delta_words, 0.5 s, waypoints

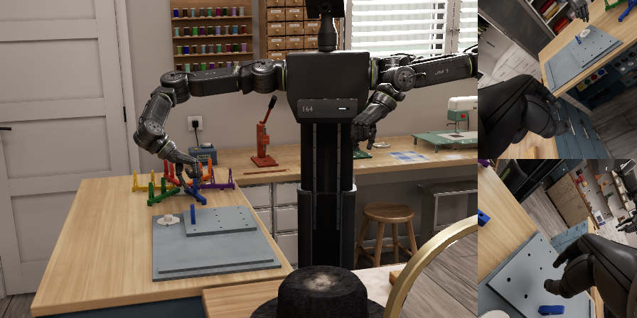R -159 442 1458, 17 97 -20, 97 -12 22, 12, tips 12 22 104, 13 57 105, 5 37 62, -8 34 55, -18 33 49. L 328 310 1329, 0 100 0, 95 0 31, 12, tips 13 -22 105, 12 -57 106, 6 -37 62, -9 -33 56, -18 -33 50. Base. Camera 557, -1 24 97, 100 4 0

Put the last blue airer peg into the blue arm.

R right 6 down 14 near 81 tipnear 1 cw 4 close 1t500500500i500499500m500500500r500500500l500500500 L right 0 tipaway 0 close 1t500500500i500500500m500500500r500500500l500500500 B500500500
